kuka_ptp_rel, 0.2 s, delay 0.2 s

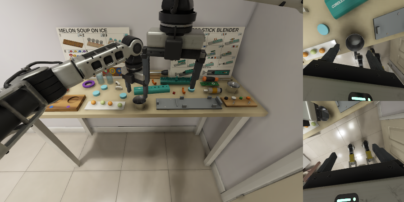R joints 113 11 -89 87 -68 97 -103, 403 15 264, 0 0 -100, 0 -100 0, 110. L joints 78 25 -71 69 75 -99 20, 549 158 93, -1 0 -100, -36 -93 1, 83. Torso joints 382. Base. Head 10 42. Camera 123 14 442, 73 13 -67, 17 -98 0

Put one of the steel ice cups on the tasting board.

L: PTP_REL {A1 0.02, A2 -0.20, A3 -0.01, A4 -0.31, A5 -0.06, A6 0.03, A7 -0.11}
